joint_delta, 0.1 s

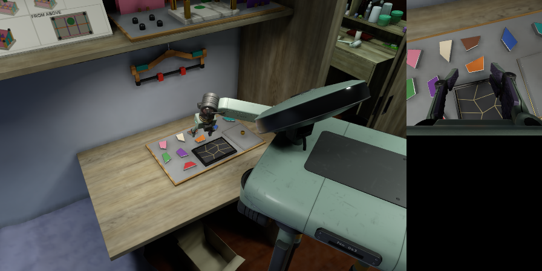R joints 95 100 -73 118 -95 87 62, 645 -291 82, 36 -25 -90, -61 -79 -2, 66. Torso joints 589. Base. Camera 41 593 943, 43 -64 -63, -84 -54 -2

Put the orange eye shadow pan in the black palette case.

R485501494468523512482500 B500500500
